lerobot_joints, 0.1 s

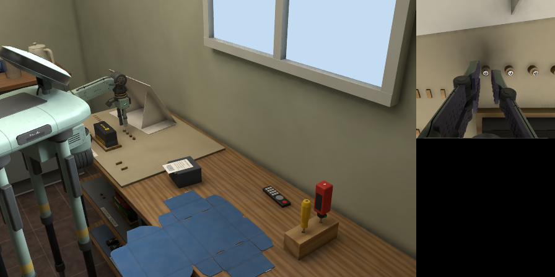R joints -75 102 79 89 -102 -101 0, 699 265 65, 0 0 -100, -29 -96 0, 15. Torso joints 561. Base. Camera -576 -1372 980, 69 57 -45, 62 -78 -3
{"j1.pos": -75.0, "j2.pos": 101.6, "j3.pos": 79.5, "j4.pos": 89.1, "j5.pos": -101.6, "j6.pos": -100.5, "j7.pos": 0.4, "grip.pos": 13, "t1.pos": 561.5, "forward.pos": 0.0, "left.pos": 0.0, "turn_left.pos": 0.0}

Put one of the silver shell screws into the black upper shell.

{"j1.pos": -75.2, "j2.pos": 100.0, "j3.pos": 80.4, "j4.pos": 90.2, "j5.pos": -100.3, "j6.pos": -99.5, "j7.pos": -0.1, "grip.pos": 13, "t1.pos": 561.5, "forward.pos": -0.2, "left.pos": 0.2, "turn_left.pos": 0.0}
